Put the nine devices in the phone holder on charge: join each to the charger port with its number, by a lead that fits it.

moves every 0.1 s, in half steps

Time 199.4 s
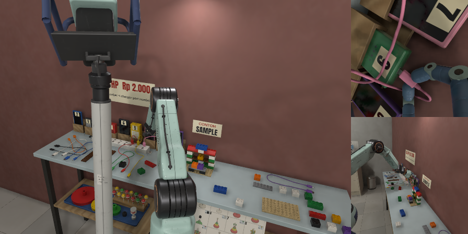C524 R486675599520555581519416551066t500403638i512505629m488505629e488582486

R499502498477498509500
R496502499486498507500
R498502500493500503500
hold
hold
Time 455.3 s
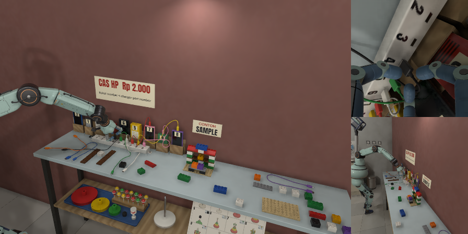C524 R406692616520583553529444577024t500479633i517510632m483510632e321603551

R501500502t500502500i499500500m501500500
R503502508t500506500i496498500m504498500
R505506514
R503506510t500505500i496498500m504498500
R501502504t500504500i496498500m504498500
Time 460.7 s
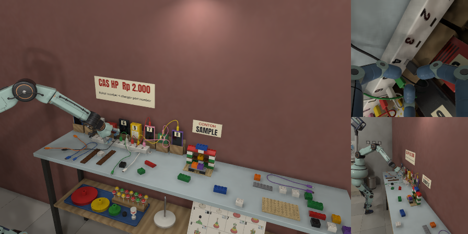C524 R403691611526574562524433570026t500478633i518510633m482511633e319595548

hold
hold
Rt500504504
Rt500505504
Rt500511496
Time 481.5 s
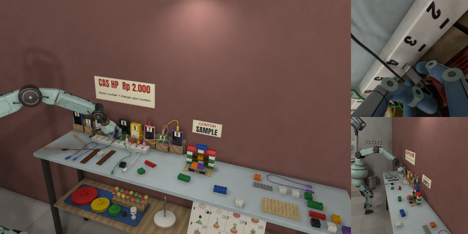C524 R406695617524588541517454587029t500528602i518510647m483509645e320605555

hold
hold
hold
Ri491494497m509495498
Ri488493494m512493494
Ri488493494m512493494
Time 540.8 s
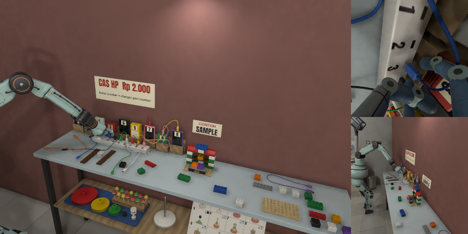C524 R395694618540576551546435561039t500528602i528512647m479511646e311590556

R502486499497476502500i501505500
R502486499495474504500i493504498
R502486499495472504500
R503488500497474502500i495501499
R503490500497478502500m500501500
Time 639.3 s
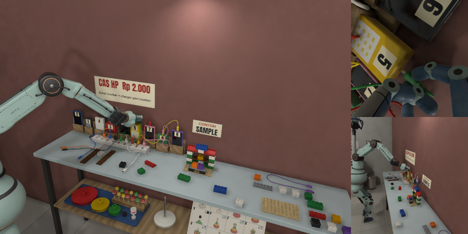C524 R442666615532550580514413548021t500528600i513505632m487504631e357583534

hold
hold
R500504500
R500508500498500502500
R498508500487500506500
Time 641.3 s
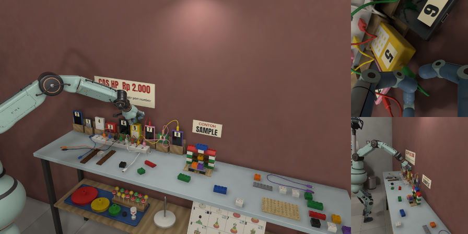C524 R441663614523578559526437573016t500498623i521511632m480511632e356584536

R501480506495502505500t500481512i495498501
R503490507495500505500
R503496505497500504500t500494503
Rt500497501
hold
R498500500
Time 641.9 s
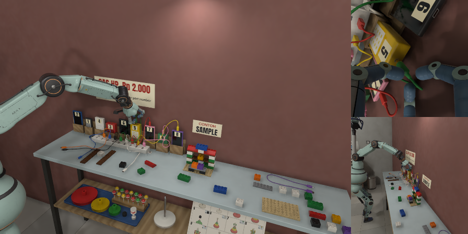C524 R441661615521580556528440575021t500482632i516509633m484509633e357585537

R500500500t500505500i496497500m504497500
R503500507t500505500
R506502511i495497500m505497500
R505502509t500500499i498499499m502499499
Rt500501499i496498497m504498497
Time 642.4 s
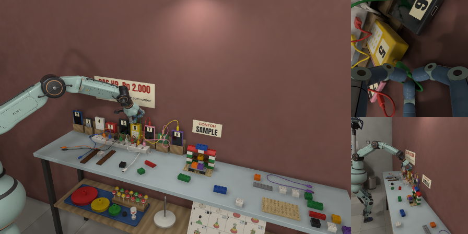C524 R442661617521580556528440575011t500486632i512506632m488506632e357587538

R498502498t500503499i495498497m504498497
R497504491
R496506487
R494508489t500502499i497498499m503499499
R495512493t500502499i496497498m504498499
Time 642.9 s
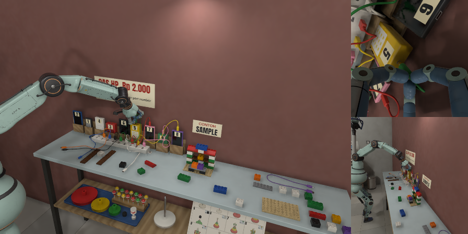C524 R441662614521580556528440575005t500490631i509506631m491505631e357585537

R500514498t500503499m505497498
R500516500t500503499i495497497m506497497
R500518500m506496496
R500522502m505497497
R500524502t500501500i496497498m504497498
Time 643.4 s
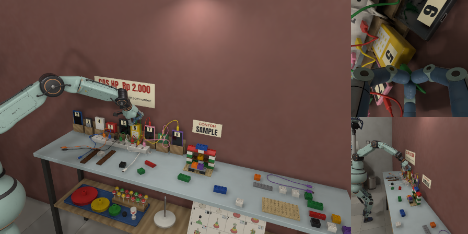C524 R441664614522580557528439575004t500492630i509506631m491506631e357585537

Ri497497498m503497498
Rt500499501i498497499m503497499
hold
hold
Rm503498499
R501512504
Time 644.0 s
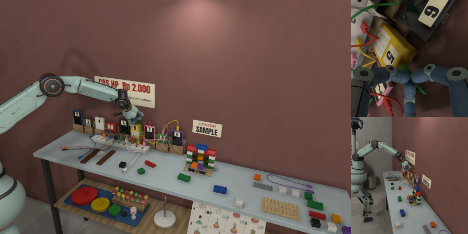C524 R441664614522580557528439575005t500491631i510506631m491506631e357585537

R501502504t500497501i500499500m500499500
R500492500t500493501i504502501m496502501
R499482496t500492501i506503501m494503501
R494474487t500494501i506504502
R489476472m496502501
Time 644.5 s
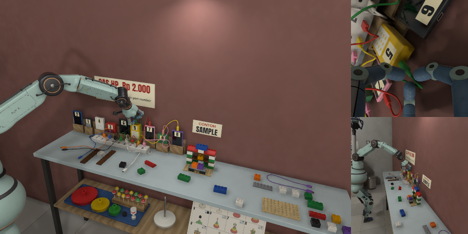C524 R441661613521580556528440575017t500483632i514508632m486508632e356583536

R487482467
R493492481
hold
hold
hold
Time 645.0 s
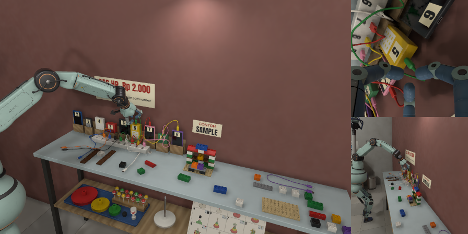C524 R439658609521580556528440575020t500482633i516509633m484509633e354579534

R495492481500504502500t500499500m499501500
R491484458497506504500
R485482433495512505500
R482486414490518509500
R484500400487524514500
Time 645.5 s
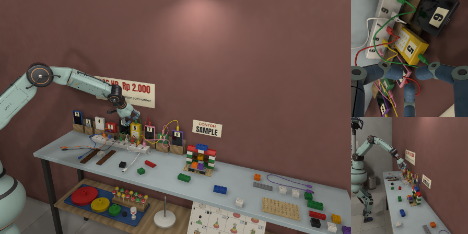C524 R436655595523583552537444574022t500481633i516509633m483510633e349570528

R488522390483532517500
R494544391481536519500
R499558398479536519500
R501572401477538518500
R504578405477538516500
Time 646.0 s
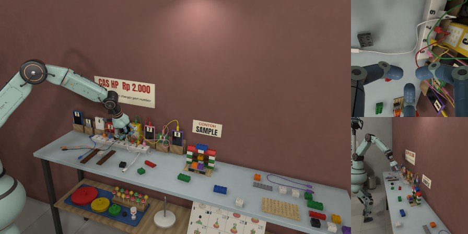C524 R434667566522593530567464565022t500481633i516509633m483510633e349567522

R506584414479534515500
R511588425482530513500
R516580444484524509500
R521570461489518506500
R520554475493510505500
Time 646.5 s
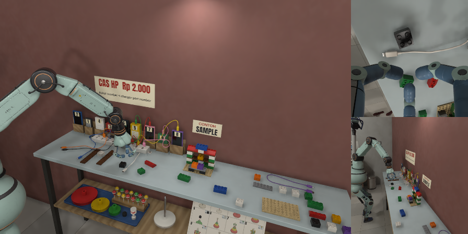C524 R437689548516598511585481550022t500481633i516509633m483510633e359577522

R517540485495504503500
R509520493
R502506498
hold
hold
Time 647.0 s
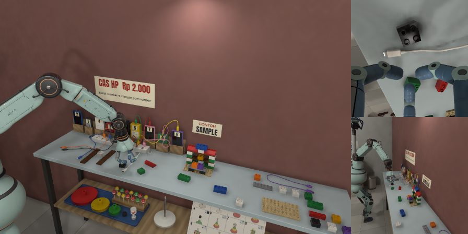C524 R440694546515599508586483549022t500481633i516509633m483510633e362581522

R494518499
R488534498500502500500
R489538496
R492532497
R496526499500500498500
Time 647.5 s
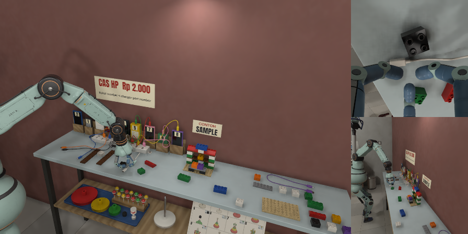C524 R438701545515599508586483548022t500481633i516509633m483510633e363583523

R498522500
R500518500
R500512500
R500506500
hold
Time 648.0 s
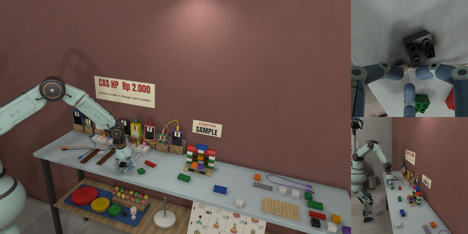C524 R437705545516598508586482548021t500482632i516509633m483510633e365585523

hold
R501502496
R501502492
R501502484t500498502
R499502480
R500502478t500497502
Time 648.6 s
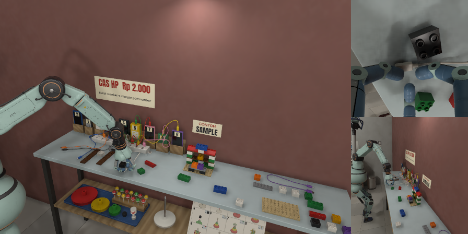C524 R437705542516598508586482548021t500482632i516509633m483510633e365585522

R499502480t500497502
R500496488t500497502
R499488494500498500500i500499499
R496490497498484502500t500499501
R494496497495470505500t500501499
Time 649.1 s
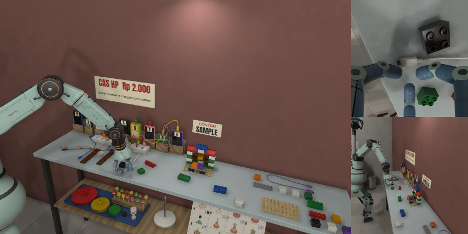C524 R437703539515599509584483552023t500479634i516509633m483510633e364583520

R495502495493466507500
R493502495493464505500
R490500496493462505500
R490500496493462505500
R492502497493464507500
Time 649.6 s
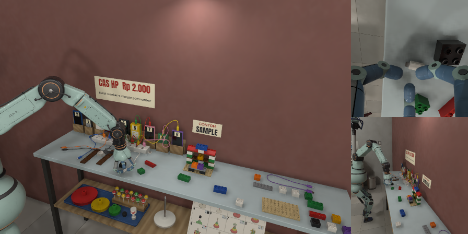C524 R435704538507600506562491578022t500480633i516509633m483510633e365584520

R493502495493464507500
R493502495493464505500
R492502497493466505500
R496500499495478503500
R498500500
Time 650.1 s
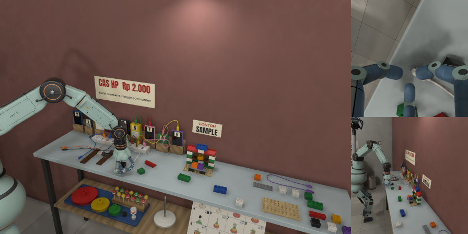C524 R433704537501600502536498593022t500480633i516509633m483510633e366586521

hold
hold
R499502504491492503500
R498504510485484506500
R498506512485482506500
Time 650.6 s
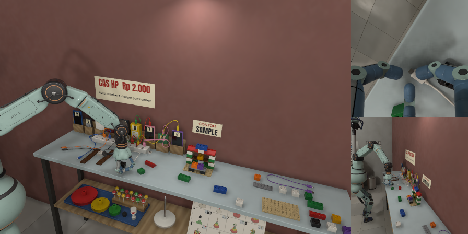C524 R432705538499600495528505596022t500480633i516509632m483510633e367588523

R498508510487486504500
R499510504491492503500
R500512502
hold
hold
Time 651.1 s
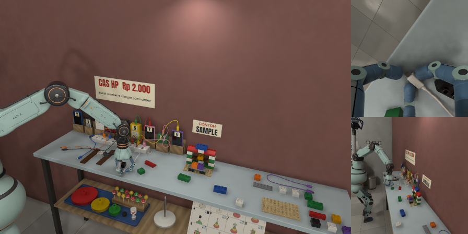C524 R432707539498599490523510597022t500480633i516509632m483510633e367591525

hold
Ri496498501m503498501
Ri494497496m506496496
Ri494497496m506496496
Ri494497496m506496496
Ri493497495m507498495
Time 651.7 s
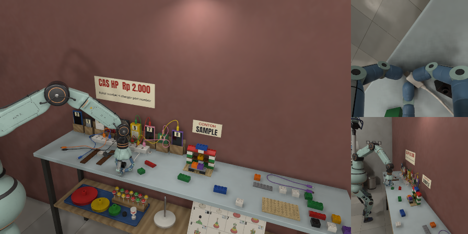C524 R432707539498599490523510597017t500481633i513506631m486506631e367591525

Ri493498495
hold
hold
Ri493500496
hold
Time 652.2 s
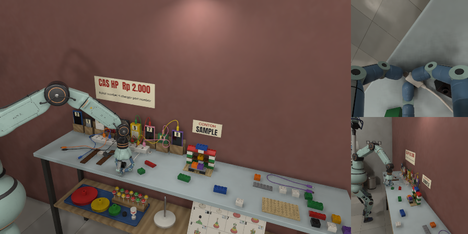C524 R432707539498599490523510597016t500481633i513505630m486506631e367591525

hold
R501500496
R500498490
R499498484
R499500482
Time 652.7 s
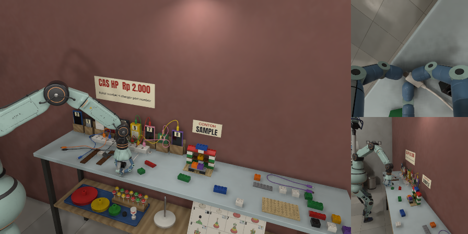C524 R432706536498599490523510597016t500481633i513505630m486506631e367590524

R499502482
R498502486
R499500492
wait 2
Ri495500497m505499497
Ri498500499m502500499
R500496500t500499500i501501500m499501500
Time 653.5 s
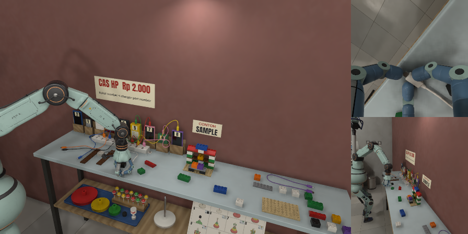C524 R432707534498599490523510597016t500481633i513505630m486505631e368590523

R500490500502500500500
R500488502509506497500
R501490504513512496500t500501500i502501501m499501501
R503494505517514495500i502502501m499502501
R503498505517512495500i502503502m498502502
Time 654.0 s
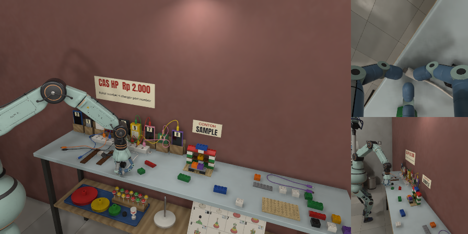C524 R432704535500600499530501595019t500480633i515507631m485507631e366586521

R502500502511508498500m499502501
R500500502m499502501
hold
hold
R498506502498492500500
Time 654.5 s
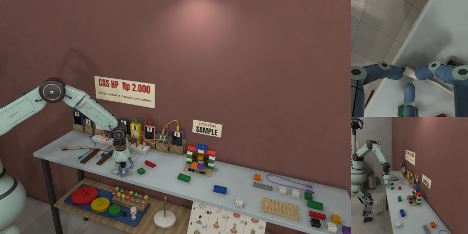C524 R432704535501600503533497594021t500481633i516509632m484509632e366586520

R497512504498486500500
R497514504498490500500
R498510502
R500506500
hold
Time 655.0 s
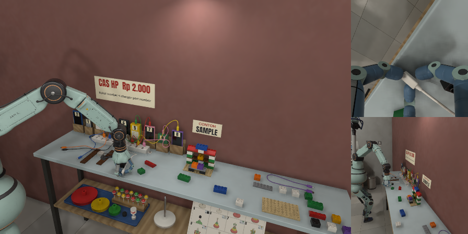C524 R432707536501600502527498596021t500481632i516509632m484509632e367587521

hold
hold
R500500500506500499500
R500500500511500498500t500500501
hold
R500502500502500498500
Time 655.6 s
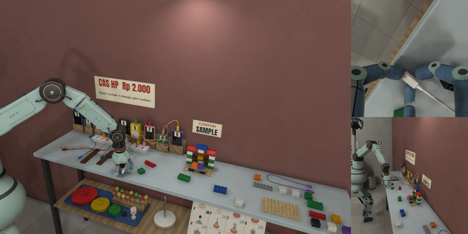C524 R432707536502600507527493596021t500481632i516509632m484509632e367586519

R500502500
hold
Ri495497501m505497501
hold
Rt500499501i491495494m509495494
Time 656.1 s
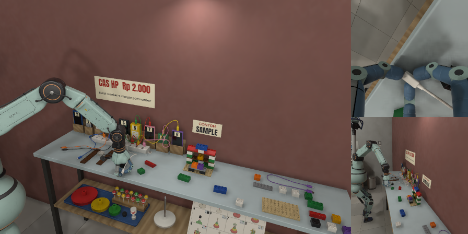C524 R432707536503600507527493596016t500481632i513507633m487508634e367586519

Ri491495493m509495493
Ri491496493m508495494
Ri490498493m507497497
Ri489499493m507498498
Ri490499493m507499497
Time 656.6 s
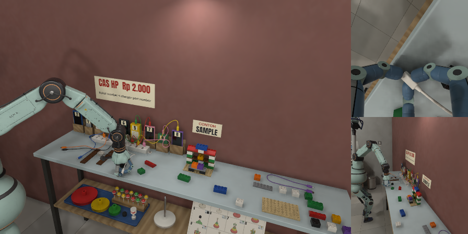C524 R432707536503600507527493596014t500481633i511505630m487505632e367586519

Rm508499497
Ri491498493
hold
hold
R498488502
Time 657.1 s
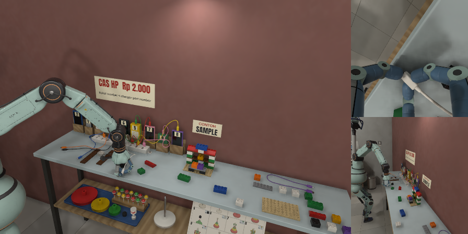C524 R432706536503600507527493596014t500481633i510505629m487505632e367586519

R497472504
R495452505502500500500
R492434511504500501500
R488414520509502497500
R485400530517502497500
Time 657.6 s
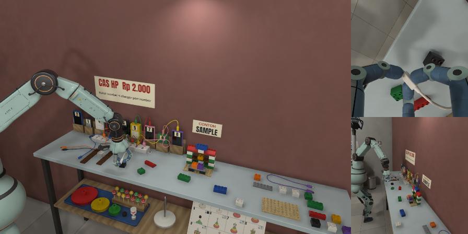C524 R430689540504599512528488595014t500480633i510505629m486506633e360576518

R481394541523504496500
R477396551527504494500
R475400565530504493500
R475408575532506493500
R476420583534506492500
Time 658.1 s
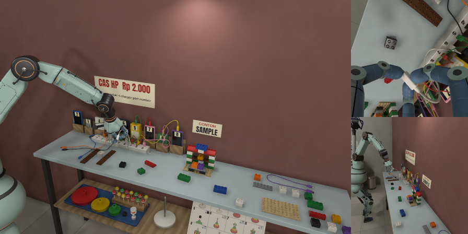C524 R424662557512592537531462587014t500480633i510505629m486506633e345561516

R474428593536506492500
R475440601536506492500
R478450608536504492500
R481460612534504492500
R485470615532504493500
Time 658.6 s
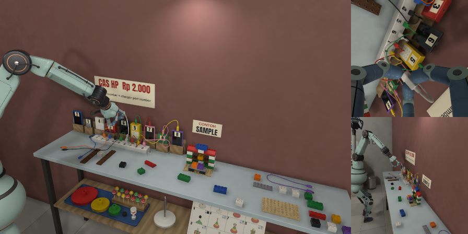C524 R418648586521576562531435569014t500480633i510505629m486506633e335556519

R492484618530504493500
R498496617525504494500
R505506604521504495500
R510512587515502496500
R513514565
